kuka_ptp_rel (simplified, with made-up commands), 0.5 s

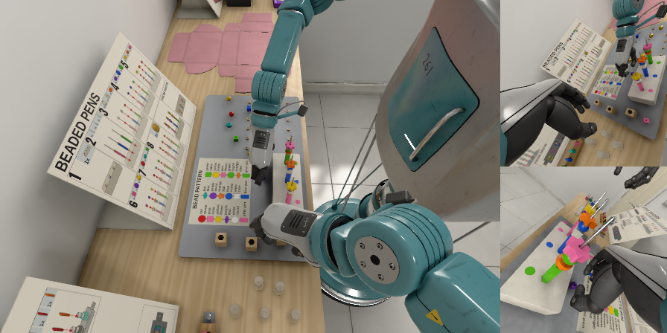R joints 71 24 -100 91 70 -34 -6, 425 11 41, 1 1 -100, 23 97 1, 13, tips 17 27 106, 17 67 108, 6 43 74. L joints 94 79 -101 136 61 -50 36, 392 250 212, 0 0 -100, -86 50 0, 31, tips 15 -24 124, 24 -69 126, 6 -70 125. Torso joints 358. Base. Camera 438 398 660, 2 -55 -84, -100 -3 -1

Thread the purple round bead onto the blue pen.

R: PTP_REL {A1 -2.15, A2 -1.48, A3 -0.59, A4 -3.84, A5 0.47, A6 1.58, A7 -2.51}
L: GRIP(31.3)
